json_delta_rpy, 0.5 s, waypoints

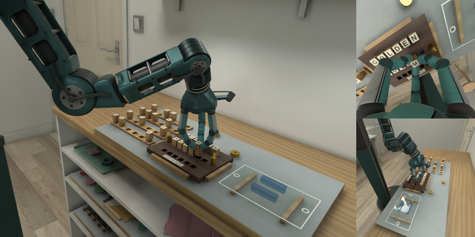R 228 -425 84, -8 -11 -99, -99 10 6, 15, tips 0 -17 152, 12 7 152, -15 9 152. Base. Camera -396 -437 402, 92 11 -37, 14 -99 6

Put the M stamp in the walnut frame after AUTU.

{"arm": {"position": {"x": -2.6, "y": -2.2, "z": -8.3}, "rotation": {"roll": 2.9, "pitch": -2.1, "yaw": 0.0}, "grip": 0.00, "thumb": {"thumb_x": -1.0, "thumb_y": 9.8, "thumb_z": -4.9}, "index": {"index_x": -2.1, "index_y": -1.0, "index_z": -1.0}, "middle": {"middle_x": 9.0, "middle_y": -10.0, "middle_z": -6.0}}}
